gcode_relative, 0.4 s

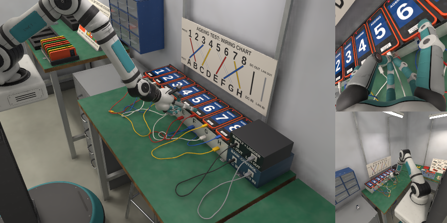R 670 -286 105, 78 2 -63, -63 -2 -78, 4, tips 0 -5 143, 89 -29 145, 8 10 146, -8 9 146, -89 -29 145. Base. Camera 35 -1236 861, 43 71 -57, 85 -52 -1

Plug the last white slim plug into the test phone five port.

G91 G1 X1.5 Y0.7 Z1.4 A0.3 B-1.0 C-0.3 S0.0
